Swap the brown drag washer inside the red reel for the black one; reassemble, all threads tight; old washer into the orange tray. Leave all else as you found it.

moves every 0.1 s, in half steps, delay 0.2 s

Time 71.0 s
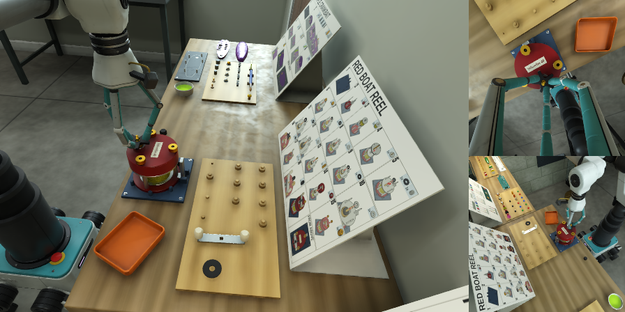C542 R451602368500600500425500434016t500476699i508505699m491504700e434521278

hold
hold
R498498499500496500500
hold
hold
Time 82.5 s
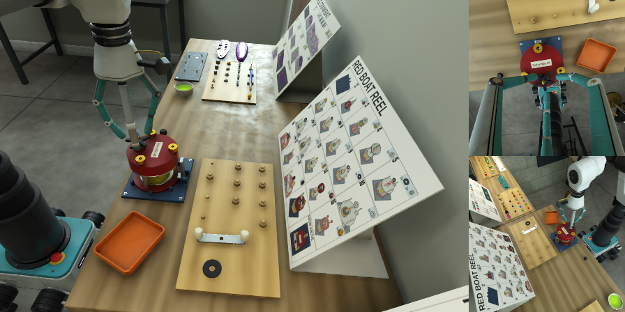C542 R452598367500600500428500431046t500470700i526515700m475515700e432517278

R505498504498644499500e490470503
R503498503498644499500
R500498504498644499500e490466509
R499498504500646500500
R499498502500646500500e485464505
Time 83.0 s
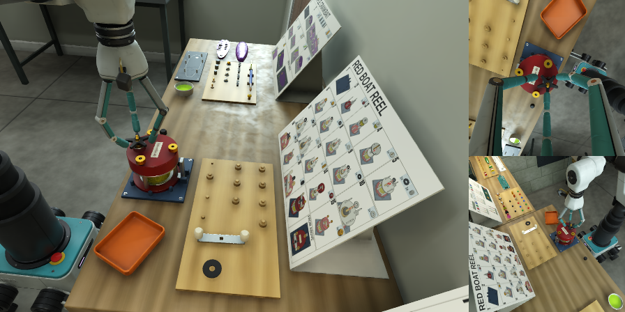C542 R454597367500600500404500528046t500471700i526515700m475515700e431510280

R499498502500646500500
R497498501500644500500
R499498504500644500500e484462509
R499498502500644500500
R499496502498646499500
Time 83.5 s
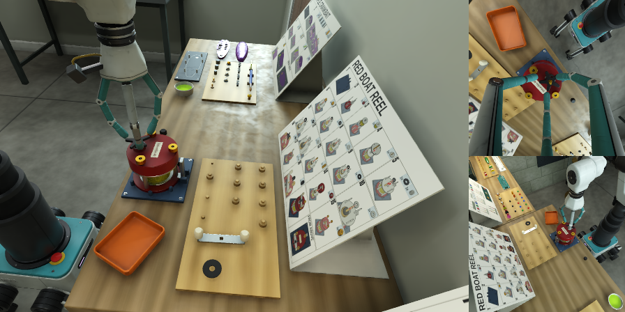C542 R454598368500600500476500597046t500471700i526515700m475515700e429503282

R497496503498646499500e484460515
R497498501500646500500
R497498501500644500500e480456520
R499498502501644498500
R499498502500644500500e477452527
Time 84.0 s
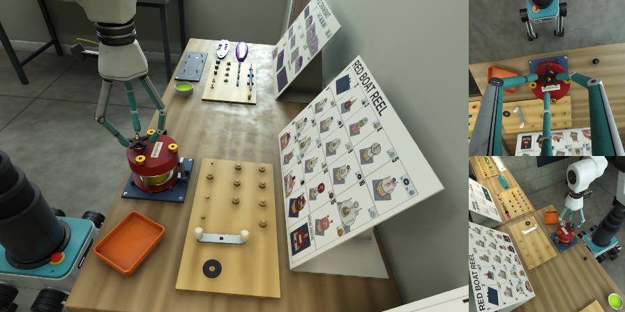C542 R454598368500600500579500561046t500471700i526515700m475515700e425493287

R497498503500644500500
R497498501500646500500e474450535
R497502501500620500500
R499508502500576500500
R499514504
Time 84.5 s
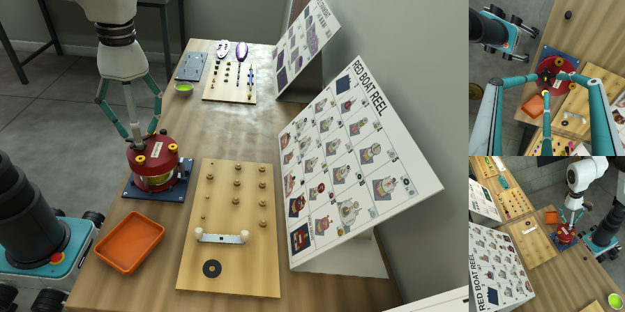C542 R454598368500600500596500472046t500471700i526515700m475515700e421484292

R499518502
R497514501
hold
hold
hold
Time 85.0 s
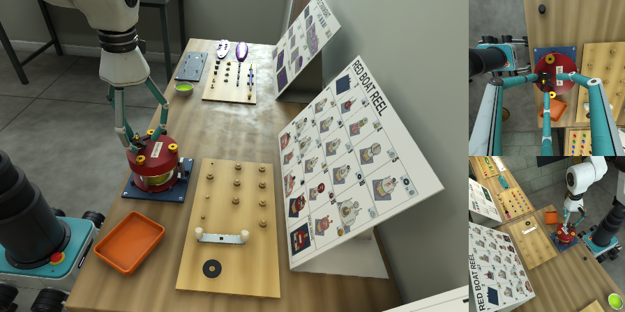C542 R454601368499600500582501442046t500471700i526515700m475515700e420482296

Rt500503500i497498500m503498500
Rt500506500i495497500m505497500
Ri495497500m505497500
Rt500500499i495497500m505497500
Ri495497500m505497500
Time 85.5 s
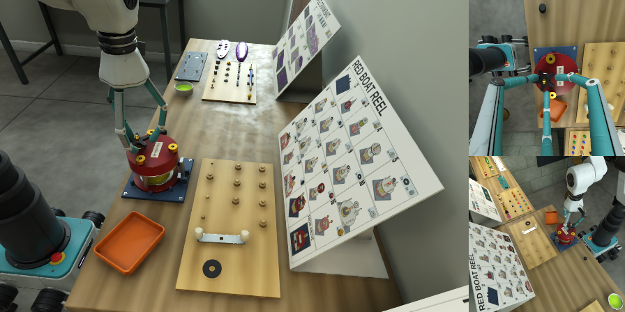C542 R454601368499600500582501442038t500473700i522513700m479512700e420482296

Ri495497500m505497500
R499498502i495497500m505497500
Rt500500501i495497500m505497500
Ri495497500m505497500
Ri495497500m505497500
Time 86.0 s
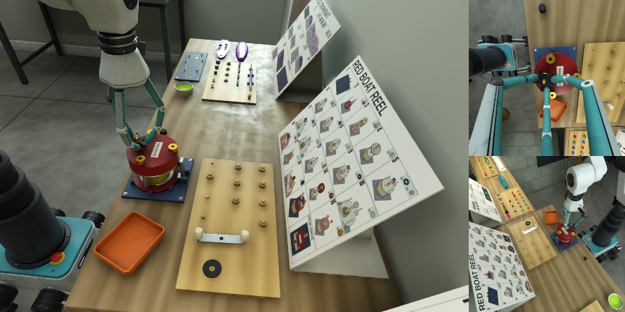C542 R454601368500600500582501442026t500472699i513508700m487507700e420482296

Ri495497500m505497500
Rt500500499i499500499m505497499
Rt500504499i496498499m503498499
Rt500508498i491495496m508496496
R497498503498492499500i490495496m508495496
R498498506498454499500
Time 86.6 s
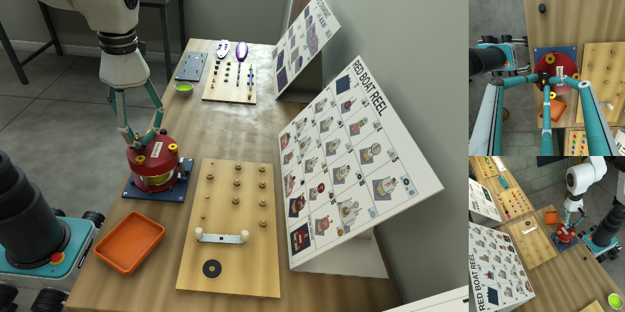C542 R454601367500600500582501442020t500473700i511506700m492505700e420482296

R499498508500408500500m509495497e519534477
R499498508500372500500t500506499i490494496m511494496e525546469
R498498510500358500500t500507499i489493496e525548469
R496498511500354500500m512493495e526550471
R494498510500352500500t500507498m511494495e525552473
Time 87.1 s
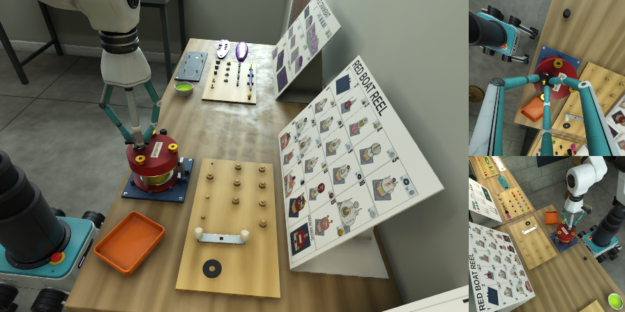C542 R454601369500600500600500500017t500475699i509506700m492505700e424488292

R493498508500352500500t500506498e523550474
R491498507500352500500i488493495e520548476
R490498505500352500500e518544481
R488498504500352500500e516542480
R489498502500352500500e514542480
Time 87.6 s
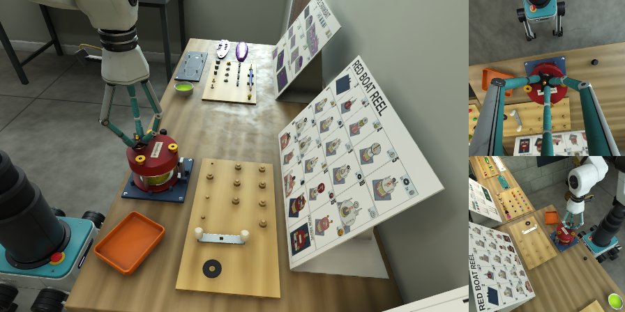C542 R453601370500600500557500582017t500476699i509506700m492506700e427496288

R487498499498354499500e512540479
R488498498498354499500e512540481
R489498496498352499500t500504499m513494495e509536482
R490498494500352500500e508540479
R492498493500352500500e506538479
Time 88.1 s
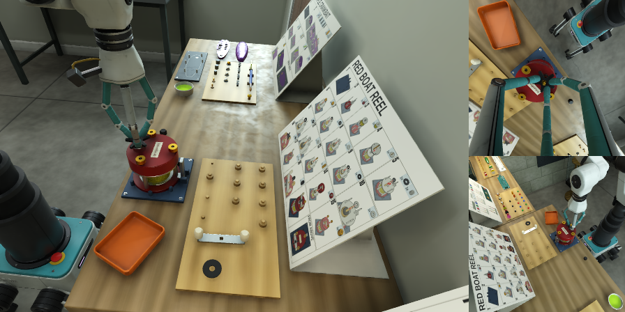C542 R451601371500600500447500585017t500477698i508506699m490506700e431505284

R495498492500354500500i490494496m514495495e506540479
R495498490498352499500e506538483
R497498490498352499500m515496495e503534480
R499498491498352499500e505532487
R502498490500354500500e502530484
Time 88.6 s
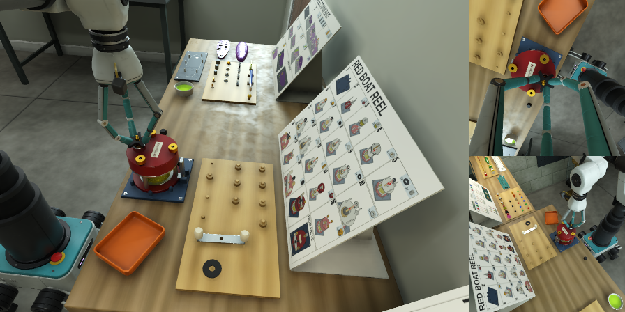C542 R450601369500600500400500505017t500476699i507506699m490505700e432511281

R503498493500354500500e504530484
R507496494500352500500e503530486
R506494496498360499500e505530491
R505488498498400499500
R502484501500446500500
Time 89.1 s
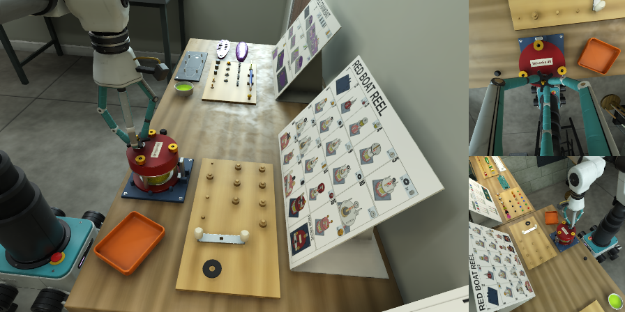C542 R451601367500600500447500415017t500476699i509505699m491505700e432517278

R499478502
R497476501t500502500i491498497m510498496
R499476504
R499476504
Rm511497496
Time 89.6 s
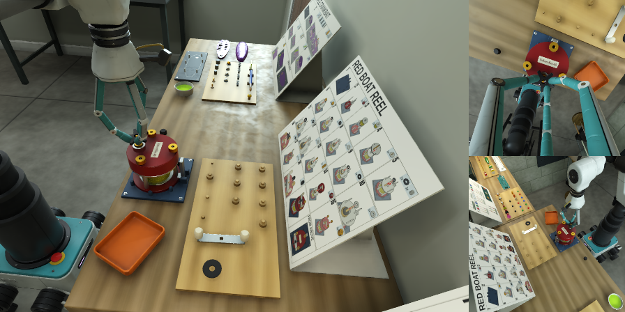C542 R452597367500600500478500402017t500475699i509505699m492505699e432519277

hold
R497496501
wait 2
R499482530498532499500e506478524
R502470561498566499500e515460551
R508470602498602499500e528448590
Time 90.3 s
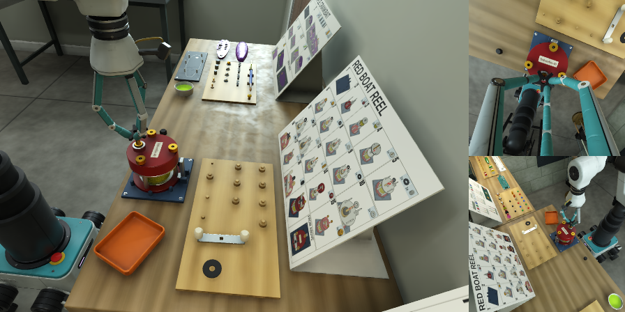C542 R452595367500600500478500402017t500475699i509505699m492505699e432518278

R510480630500622500500e534450618
R510492647500634500500t500504499i489497496m512496496e533454637
R512498652501638498500t500505499i488497496m513496496e524454644
R512500652501640498500i487497496e515460645
R512502652501640498500e507466650
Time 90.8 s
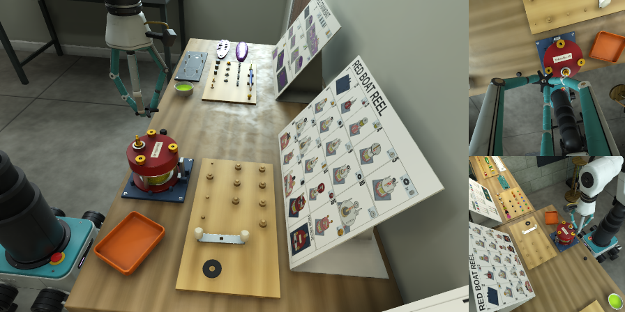C542 R454591386499600500422499438017t500475699i509505699m492505699e438508297

R512516648501640498500e500476652
R510534641501640498500e495488648
R507568621501640498500e494504635
R506596596501640498500e495520614
R504620562501638498500e495524590
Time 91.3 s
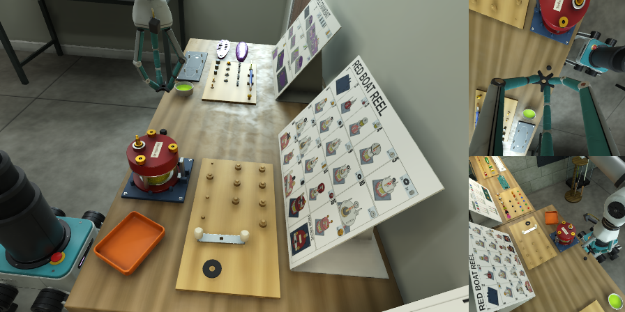C542 R457593417499600499406500533017t500476699i509506700m492505700e440501330

R502628533503630499500e498526568
R499608513503606497500
R499580504501576498500
R497542501501544498500
R498518499t500503499i489497496m512497495
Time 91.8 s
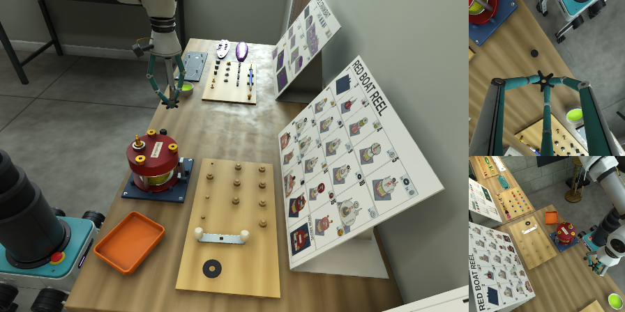C542 R458618430500600500478500597017t500476699i509506700m492506700e438505351

Rt500502500i491497497m510497497
hold
hold
R497498501m511497496
hold
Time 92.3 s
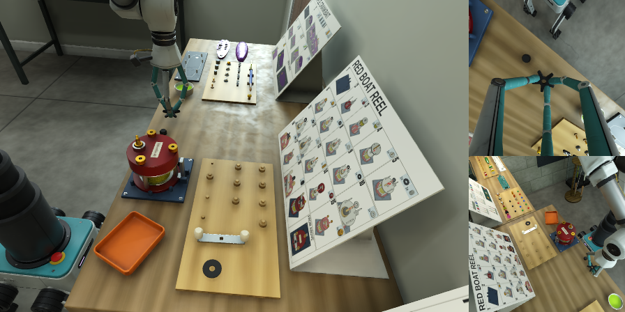C542 R458622430500600500491500600017t500475699i509506700m492506700e438506352

hold
R497504501
R499510502e510520495
R499520504e514530497
R500524504e517538494
